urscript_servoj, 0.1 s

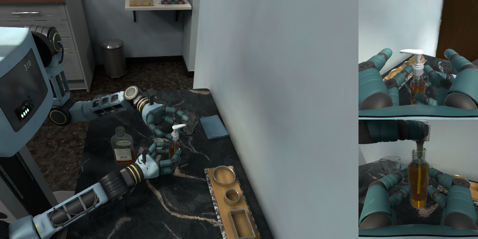R joints 0 19 -34 105 46 -7 59, 513 9 102, 76 64 -3, 65 -76 1, 30, tips 19 -23 131, 19 24 131, -19 24 131, -19 -23 131. L joints -5 -7 -5 116 64 -51 28, 512 19 196, 65 -76 1, -76 -65 -1, 90, tips 18 53 131, 19 -53 131, -19 -18 134, -19 17 134. Torso joints 613. Base. Camera 520 -533 717, 1 76 -65, 100 1 3
servoj([0.0017, 0.3282, -0.5980, 1.8288, 0.8024, -0.1160, 1.0294]) # right
rq_move(186) # right
set_thumb([0.019, -0.023, 0.131]) # right
set_index([0.019, 0.024, 0.131]) # right
set_middle([-0.019, 0.024, 0.131]) # right
set_ring([-0.019, -0.023, 0.131]) # right
servoj([-0.0824, -0.1183, -0.0938, 2.0293, 1.1177, -0.8963, 0.4843]) # left
rq_move(49) # left
set_thumb([0.018, 0.053, 0.131]) # left
set_index([0.019, -0.053, 0.131]) # left
set_middle([-0.019, -0.018, 0.134]) # left
set_ring([-0.019, 0.017, 0.134]) # left
set_torso([0.613])
set_base([0.000, 0.000, 0.0000])

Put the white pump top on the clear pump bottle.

servoj([0.0010, 0.3276, -0.5971, 1.8301, 0.8017, -0.1169, 1.0293]) # right
rq_move(220) # right
set_thumb([0.019, -0.006, 0.125]) # right
set_index([0.019, -0.001, 0.121]) # right
set_middle([-0.019, 0.000, 0.121]) # right
set_ring([-0.019, 0.000, 0.122]) # right
servoj([-0.0881, -0.1182, -0.0925, 2.0235, 1.1239, -0.8942, 0.4722]) # left
set_index([0.019, -0.054, 0.131]) # left
set_middle([-0.019, -0.002, 0.129]) # left
set_ring([-0.019, 0.002, 0.129]) # left
set_base([0.000, 0.000, -0.0002])
